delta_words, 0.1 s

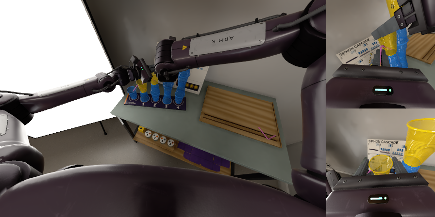R 33 308 516, 8 31 95, 100 0 -9, 68. L -21 359 518, 83 12 54, 47 38 -80, 3. Base. Camera 1419, 0 83 56, 100 0 0

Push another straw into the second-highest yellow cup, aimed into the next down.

R right 0 close 1 L right 1 down 2 close 3 B500500500
